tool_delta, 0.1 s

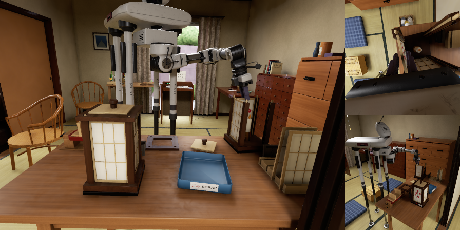R 368 156 900, 34 94 4, 12 0 -99, 20. Base. Camera 386, 1 27 96, 100 -3 0

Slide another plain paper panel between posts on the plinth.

R512516463500500501500 B500500500
